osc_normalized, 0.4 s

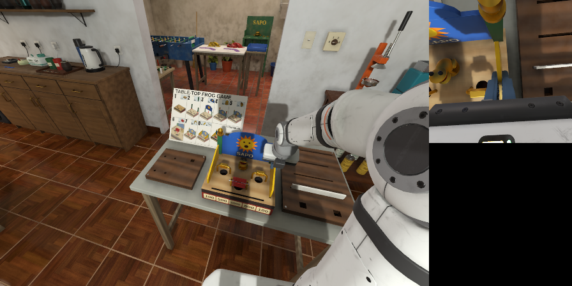R 498 3 113, 34 -4 -94, -12 -99 0, 5. Base. Camera 8 164 603, 76 12 -63, 16 -99 0

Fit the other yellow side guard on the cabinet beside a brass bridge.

[-0.004, 0.000, -0.059, 0.000, 0.000, 0.000, 1.00, 0.000, 0.000, 0.000]
